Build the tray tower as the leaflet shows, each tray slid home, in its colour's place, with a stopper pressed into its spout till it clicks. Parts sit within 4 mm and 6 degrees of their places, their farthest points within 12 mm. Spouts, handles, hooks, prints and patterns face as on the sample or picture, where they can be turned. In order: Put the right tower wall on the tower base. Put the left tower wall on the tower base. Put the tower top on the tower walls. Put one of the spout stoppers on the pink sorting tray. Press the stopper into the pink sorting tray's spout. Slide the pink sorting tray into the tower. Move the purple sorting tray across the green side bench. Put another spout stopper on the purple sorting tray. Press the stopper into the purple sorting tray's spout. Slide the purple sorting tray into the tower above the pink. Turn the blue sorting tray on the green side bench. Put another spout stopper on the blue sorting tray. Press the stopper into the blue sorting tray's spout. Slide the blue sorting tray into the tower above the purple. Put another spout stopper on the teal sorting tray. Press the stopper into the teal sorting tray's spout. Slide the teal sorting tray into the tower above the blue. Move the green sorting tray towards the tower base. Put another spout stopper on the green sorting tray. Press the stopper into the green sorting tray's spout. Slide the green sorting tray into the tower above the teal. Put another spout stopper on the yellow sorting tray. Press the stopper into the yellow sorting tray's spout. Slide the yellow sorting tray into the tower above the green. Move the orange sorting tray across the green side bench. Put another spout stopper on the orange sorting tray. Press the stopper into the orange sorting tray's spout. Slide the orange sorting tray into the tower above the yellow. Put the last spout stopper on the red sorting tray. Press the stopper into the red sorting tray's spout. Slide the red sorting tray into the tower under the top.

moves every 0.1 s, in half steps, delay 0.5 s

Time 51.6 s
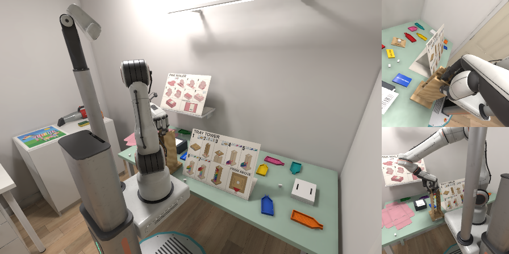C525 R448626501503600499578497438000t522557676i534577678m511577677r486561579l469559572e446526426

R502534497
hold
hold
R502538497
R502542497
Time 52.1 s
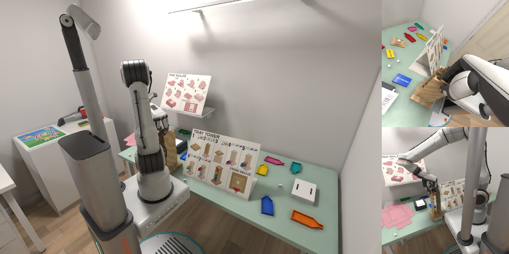C525 R448626501503600499578497437000t522556676i534577677m513577676r486561579l469559572e446526427

hold
hold
R502500501500500500500
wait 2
R503502499
hold
R502502497t504539482i495481492m495483492
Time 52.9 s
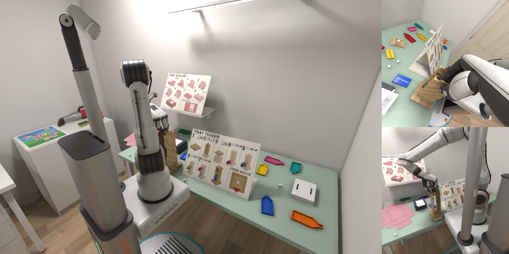C525 R448626501504600499578496437000t522556676i534576677m513576676r486561579l469559572e446526427

R503502492502498501500t504535485i496484493m495485493
Rt502518494i498491497m497492497
Rt501500500i500499500m501500500
Rt500499500i500501500m502501500
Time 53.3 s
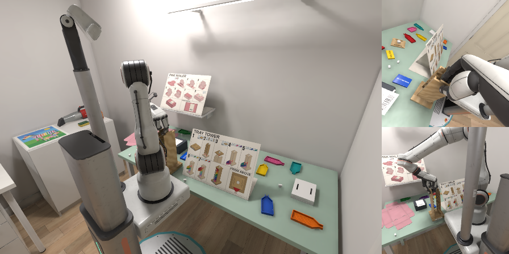C525 R448626501504600499578496437000t522556676i534576677m513576676r486561579l469559572e446526427

Rt500499499i500502499m502502499
Rt500499499i500502499
Rt500499499i500503500m501503500
Rt500493500i500508500m500511501r500497504l501498504
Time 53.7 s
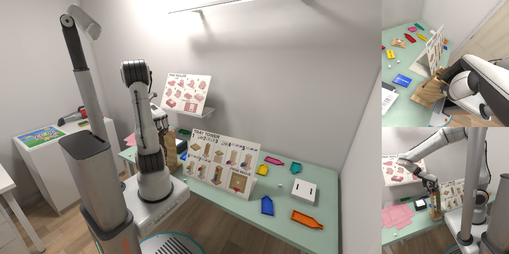C525 R448626501504600500578497438001t521555676i534577678m511577677r486561579l469559572e447526426

Rt500490501i500510501m500515502r500496505l500498504
Rt500492501m498510502r500500507l501497508
Rm497503501r500499505
Ri499501500m498499500l500500504
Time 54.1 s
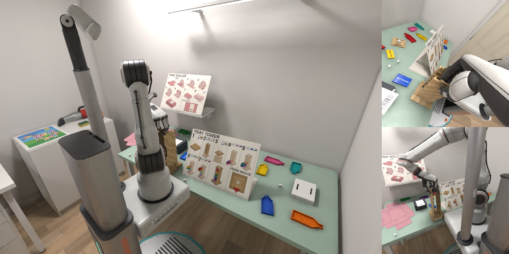C525 R448626501503600500578497438004t522552676i534579677m513578676r486561579l469559572e447526426

Rm498499500r500500503l500500503
Rm499499500r500500503
Rr500500503l501500502
Rt500501500r500500503l501500502
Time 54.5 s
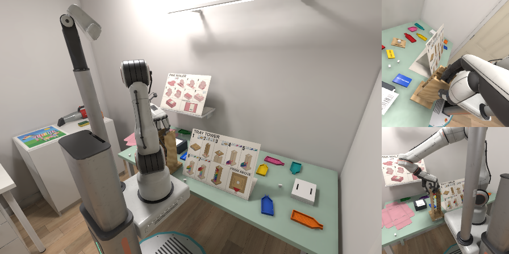C525 R448626501503600500578497438026t521543677i534589678m512592678r486559587l469556579e447526426

Rr500500503
hold
hold
R502482497t500494500i500506500m500505500
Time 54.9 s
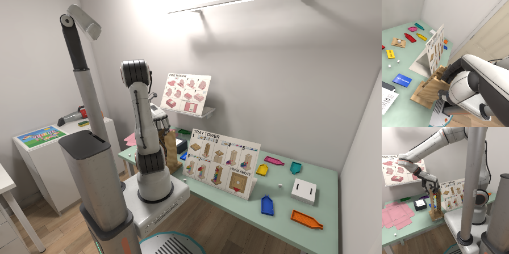C525 R448626501503600500578497438026t522542677i533590678m509590678r486558591l469556583e447526426

R502466497t500492500i500509500m500508500
R504452500
R512446503
R535446512t500499500
R560454521500500500500
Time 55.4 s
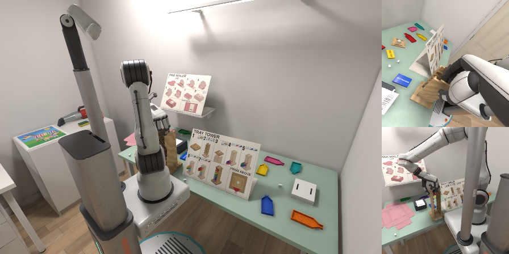C525 R448626501503600500578497438026t522543677i533590678m509591678r486557594l470556585e447526425

R582464528
R595472529500498500500
R603480527
R605486525501496498500
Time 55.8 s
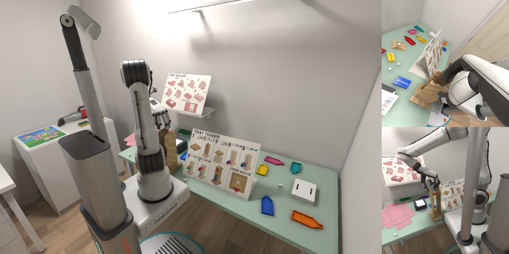C525 R450615501503600500578498438041t521535677i533598678m509598678r486557594l470556585e448526422

R607494522501494498500
R606500519501492498500
R608508516501490498500
R606516512502490497500
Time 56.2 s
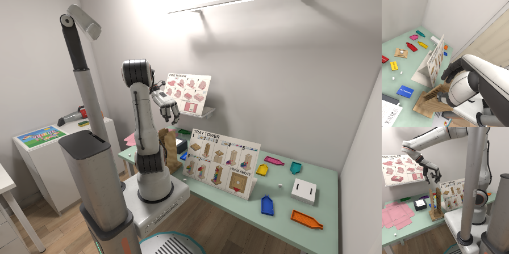C525 R468607507502600500579499439042t521535677i533598678m509598678r486557594l470556585e450526423

R605524509502488497500
R603530505501486498500
R600540502501484498500
R596550501502484497500
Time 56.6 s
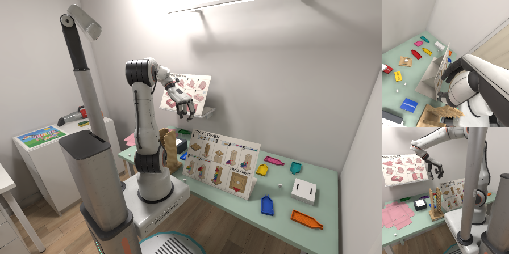C525 R491607513501600500582499442042t521535677i533598678m509598678r486557594l470556585e453526426

R589558501502482497500
R583566503501482498500
R577570506504482498500
R572576510504482498500
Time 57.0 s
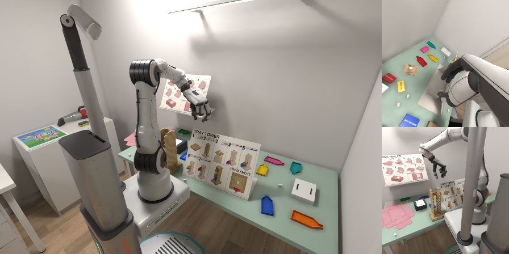C525 R514613515500600499587500451042t521535677i533598678m509598678r486557594l470556585e457527430

R569582515501482498500
R564584521501484498500
R559584530502484497500
R553582533502486497500
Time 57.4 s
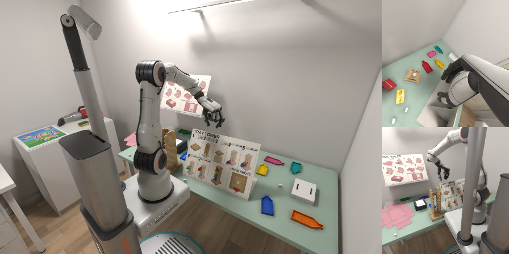C525 R533626516500600499593500463042t521535677i533598678m509598678r486557594l470556585e462529435

R549584538503486499500
R546584540503486499500
R538584538501488498500
R528578531504490498500
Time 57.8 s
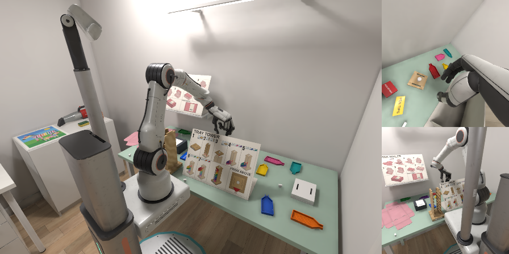C525 R548644520499600499597501475042t521535677i533598678m509598678r486557594l470556585e471534445

R517564522504492498500
R508544510
R502522504501498498500
hold
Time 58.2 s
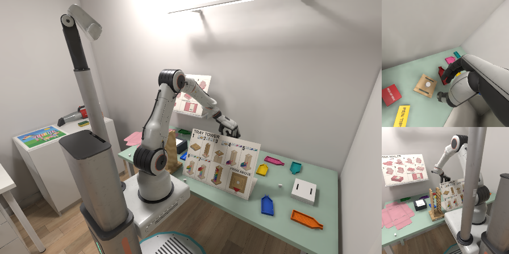C525 R559662529499600499599501486042t521535677i533598678m509598678r486558594l470556585e480543457

hold
hold
hold
hold
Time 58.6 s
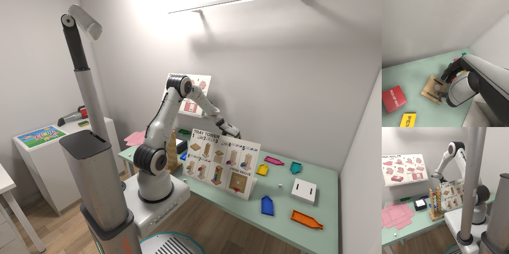C525 R563675533499600499600501490042t521535677i533598678m509598678r486557594l470556585e484549462

R498498499
R497498498
hold
hold
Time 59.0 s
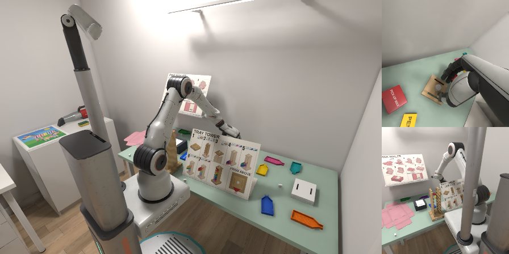C525 R563675533499600499600500491042t521535677i533598678m509598678r486557594l470556585e484548462

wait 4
R503512499503500499500t500501500
R506526501t500507499i500497500m500497500r500500498l500500499
R504532500t500503500i500498500m500498500r500499500l500499500
R502526501t500504500i500495500m500495500
R499522497t500501500i500499500m500499500l501500500
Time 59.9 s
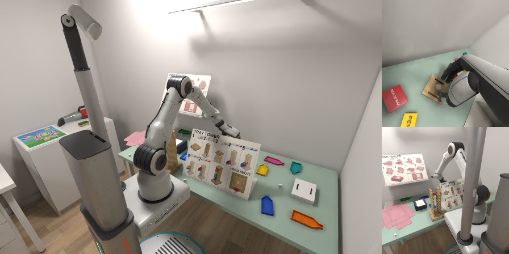C525 R562675533499600499600500491042t521535677i533598678m509598678r486557594l470556585e484548462

R499520497t501510498i500495499m500495499r500501497l501501497
R499512497t500503500i500496500m500496500r500501500l500501500
Rt499502500m500496500r500500501l500500501
Rt499500501i500497500m500496500
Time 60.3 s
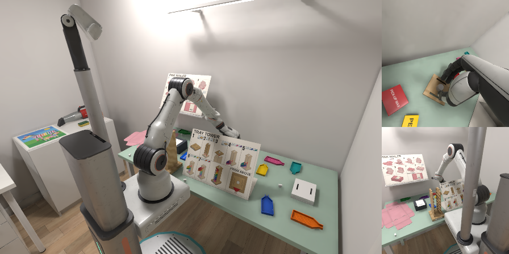C525 R563681534500600500600501491035t521539676i533596678m509596678r486557593l469555585e486551464

Ri500495500m500496500
Rt500503500m500496500
Rt500504500i500496500m500496500
Rt500504500i500495500m500496500
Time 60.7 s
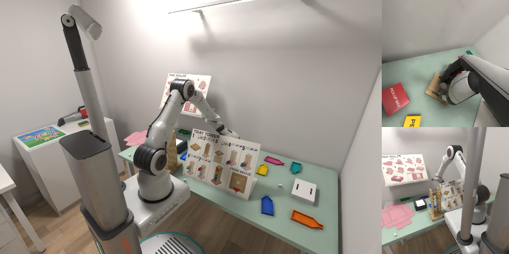C525 R563684534500600500600500490025t522545676i533591678m509591677r486557593l470556584e487553466

R501496498t500499500i500499500m499500500
R499480497t501509497i499496498m499497498r500500498l500500498
R499460497500498500500t502519494i499493497m500493497r500500496l501500496
R498438499500488500500t502524492i498489496m500490496r500500496l501501496
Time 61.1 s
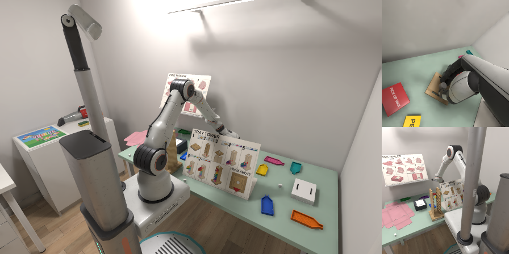C525 R563684534500600500600500490018t521546676i533586678m509586678r486557594l470556585e487553466

R498426496500478500500r500500496l501501496
R494416494500472500500i498488496m499489496r500500496l501501496
R488414493500466500500r500500496
R480414494502462501500r500501496l500501497
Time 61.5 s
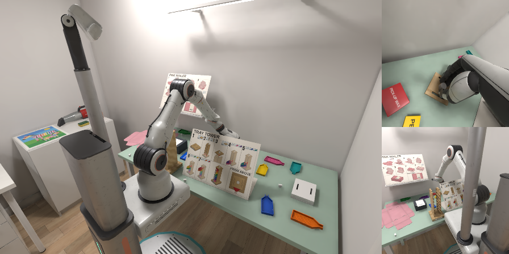C525 R563682534500600500600500491015t521548676i533585678m508584677r486557593l470556583e486551464

R474416493502462501500r499501496l500501497
R468418492499462502500
R461422490499464502500m500491495r499501497l500501497
R456426491501464503500
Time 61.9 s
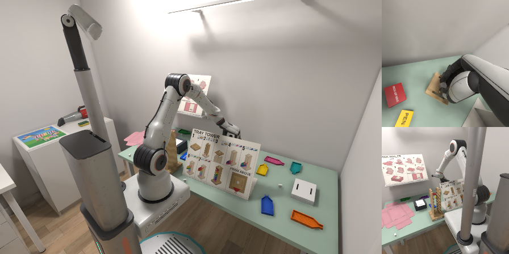C525 R562665533500600500600500508012t522550676i534585678m508583677r486557587l470557578e480541453

R453430489501462503500
R450434490501462503500r500502499l500501499
R448438489501464503500
R445442489501466503500
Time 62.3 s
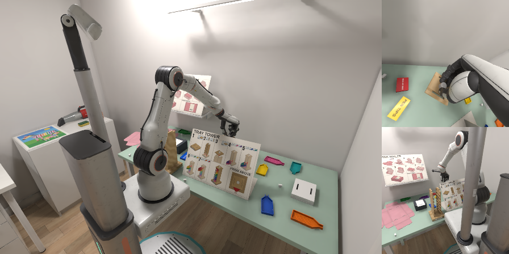C525 R556648532500600500593500537012t522550676i534584678m508583677r486557583l470558575e472532440

R443446490501464503500i497488496r500502499
R438448490501462503500
R436448489500462504500
R434450489500464504500
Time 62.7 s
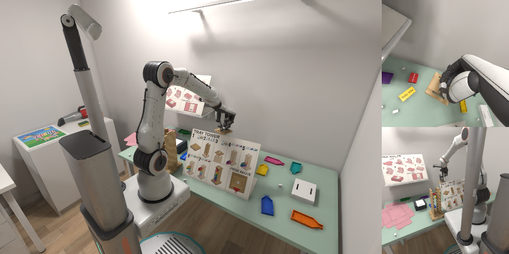C525 R547634530500600500581499559012t522550676i534584678m508583677r486559580l469559573e466528431

R432454488500462504500
R430458487500462504500
R432460488500462504500
R428460488500462504500
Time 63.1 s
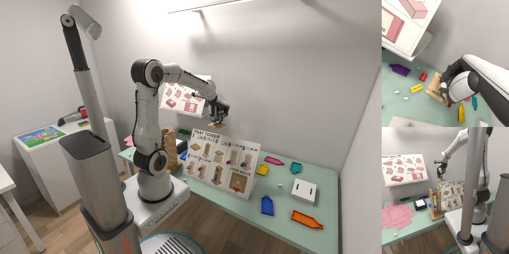C525 R535622528501600501562499579012t522550676i534584678m508583677r486561579l469560572e458526421

R429464486500462504500
R427466485498462503500
R426468487498462503500
R424472486500462504500
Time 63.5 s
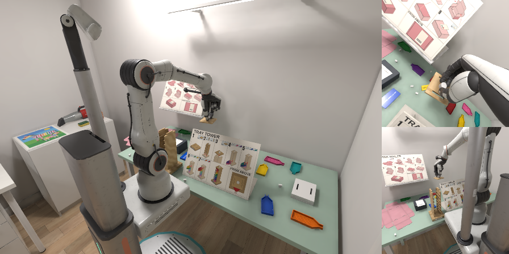C525 R519611526501600500534499594012t522550676i534584678m508583677r486561579l469560572e451525411

R423474483500464504500
R422478482498464503500
R422482482497462505500
R420486481497460505500
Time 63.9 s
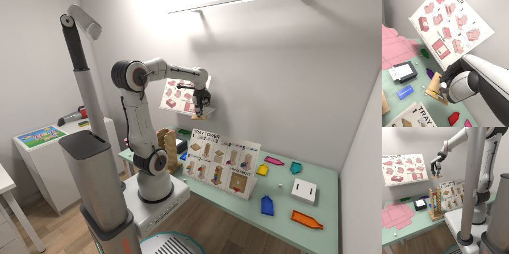C525 R503603523501600500505500600012t522550676i534584678m508583677r486561579l469560572e446525405

R421490479498462503500
R419496475498462503500
R419502471497462505500
R423512468497462505500
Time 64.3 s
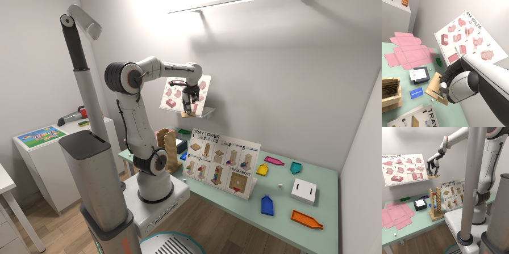C525 R486598519501600500477500597012t522550676i534584678m508583677r486561579l469560572e444526400

R430522465498464503500
R442534461498466503500
R457540459498468503500
R476538466498474503500
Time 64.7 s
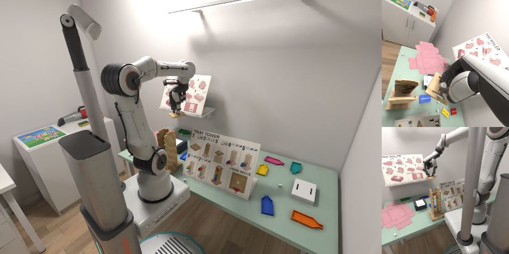C525 R468597514501600500450501586012t522550676i534584678m508583677r486561579l469560572e444527395

R492530476498484503500
R500518486498492503500
hold
hold
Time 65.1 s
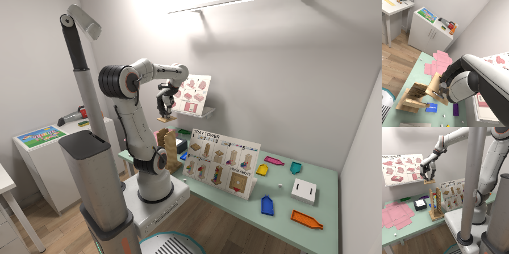C525 R454602507501600500428501570012t522550676i534584678m508583677r486561579l469560572e443528391

hold
hold
hold
hold
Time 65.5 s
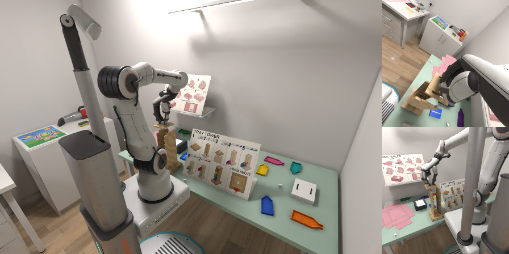C525 R452608502500600500421500562012t522550676i534584678m508583677r486561579l469560572e443527392

R507504488502500504500
R515510476507498507500
R516512470509498508500
R516512470508498510500
R515512476506500509500i498487496m500491497
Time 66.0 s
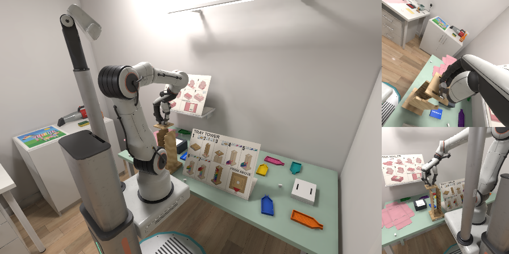C525 R452608502500600499421500562012t522550676i534584678m508583677r486561579l469560572e443527392

R512512484504500505500
R505506492
hold
hold
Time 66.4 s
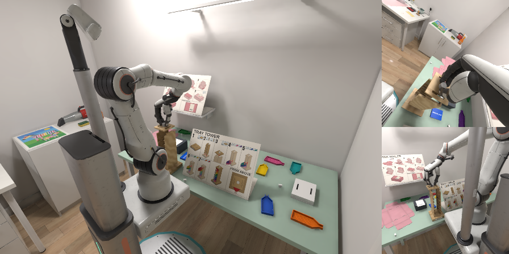C525 R455610498495600505421493561012t522550676i534584678m508583677r486561579l469560572e439528390

hold
hold
R503500499
hold
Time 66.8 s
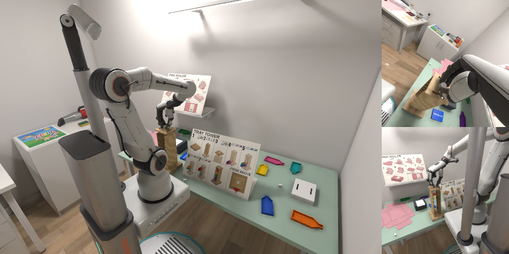C525 R456612495491599508421488560012t522550676i534584678m509583677r486561579l469560572e437529390

hold
hold
R501500498503502499500
R502502497504504500500
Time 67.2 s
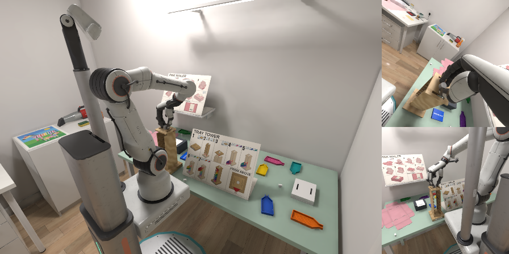C525 R457612495492599508421489560012t522550676i534584678m509583677r486561579l469560572e437529390

R502502497504502500500
R501502498
R500504500
R500504500
R497502501
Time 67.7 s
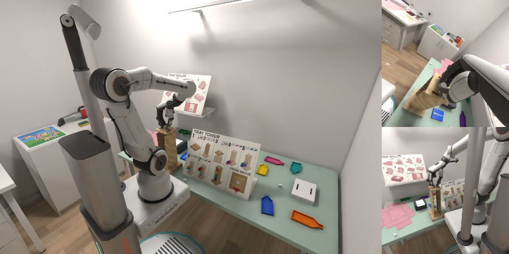C525 R457612495492599508421488561012t522550676i534584678m509583677r486561579l469560572e437529390

R494500501
R496500502
R499500502498500499500
R500500500498500496500
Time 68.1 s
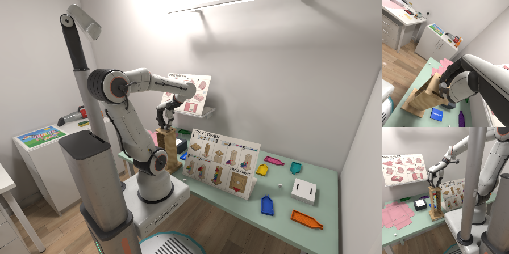C525 R457613495492599510422487561012t522550676i534584678m509583677r486561579l469560572e436529389

R499502502496500495500
R499500502496500495500
R499502502497500493500
R500502500498500496500
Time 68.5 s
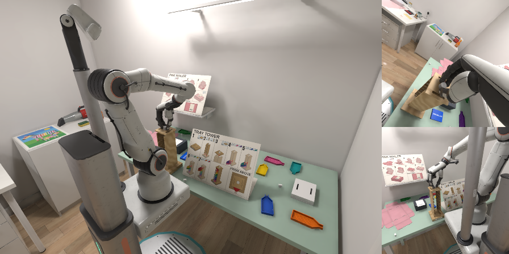C525 R456613496492599510422488561012t521550676i534584678m509583678r486561579l469560572e437529389

R500502500
R501502498
hold
hold
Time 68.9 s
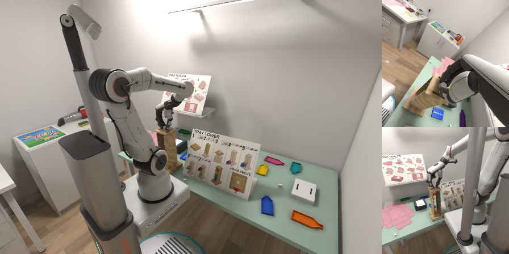C525 R455614496495600507421492561012t522550676i534584678m509583678r486561579l469560572e438529388

R500506500t503526491i496484494m500488495
R500510500t505539483i495478491m499482491
R501514498500502500500t505541481i495477490m499481490
R501514498
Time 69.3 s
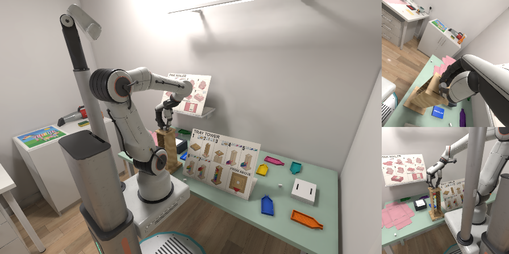C525 R455614496497600506421494561012t521550676i534584678m509583677r486561579l469560572e438529388

R501518498i496476490
R500522500
R501528498t505541481i496478491
R501530498498500499500
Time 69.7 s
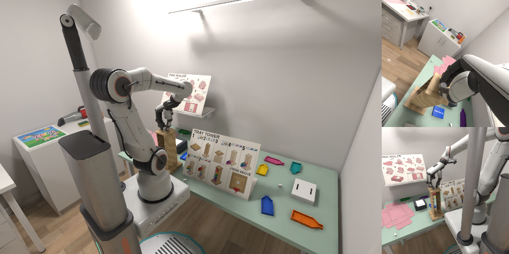C525 R455615496497600506421494562011t521551675i534584678m509583677r486561579l469560572e438529388

hold
hold
R503522495498500499500t504537483i495480492m498481491
R503514495t504532486i495483493m498483492
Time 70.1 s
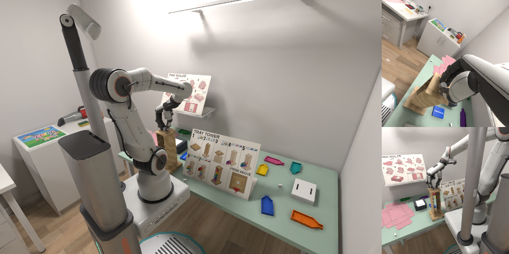C525 R455616497497600507422493562010t522551675i535584678m509583677r486561579l469560572e439529388

R505508496t503529488i495484494m499485493
R504502498499500502500t503520493i497488496m500489495
R504500498t501507498i500496499m501496499
Rt501500500i501500500m501500500
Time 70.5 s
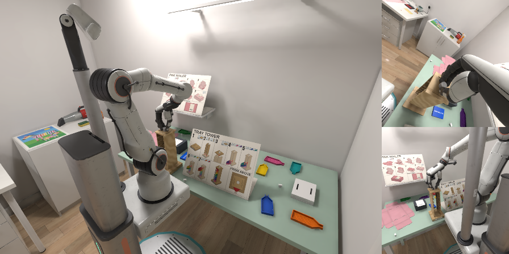C525 R455616497497600507422493562010t522552675i535584678m509584677r486561579l469560572e438529388

R501498498t500499500i500501500m500501500
R501496498t500499500i500501500m500502500
R501494498t500499499i500502499m500502499
R501494498t500494500i500505500m500505500r500499502l500499502
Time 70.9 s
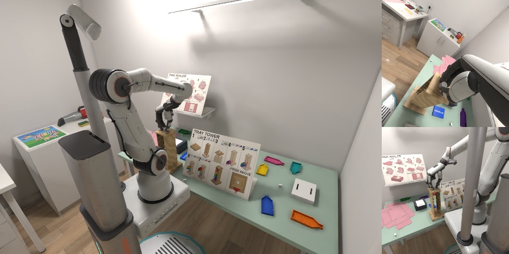C525 R455616496496600507422493562011t521552675i535585678m507584677r486561579l469560572e438529388

R503496499t500486501i499511500m500512500
Ri498509500m501511500r500497508l501497507
Rt500492501m501506500r500498505l502496506
Rr500499503l501498507
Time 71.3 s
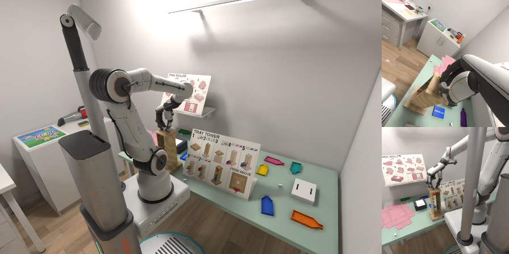C525 R456616496496600506422493563016t521550675i536587678m508587678r486561579l469560572e438529388

R500494500r500498505l501500505
R500474500l500501504
R501456498r500499504l500500502
R501450498r500500503
